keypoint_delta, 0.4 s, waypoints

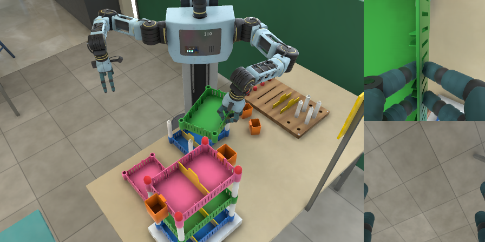R -405 943 1149, 0 100 0, 19 0 -98, 112, tips 19 -66 131, 19 66 131, -19 66 131, -19 -66 131. L 144 912 848, -16 98 10, 84 19 -51, 0, tips 18 4 129, 19 -8 131, -19 -8 130, -19 4 130. Base. Camera 1144, -4 74 68, 100 5 0

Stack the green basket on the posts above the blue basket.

R499500500501501500501500500m500500500r500500500 L429504533507500505510498521t500471478i500545457m500543460r500459460
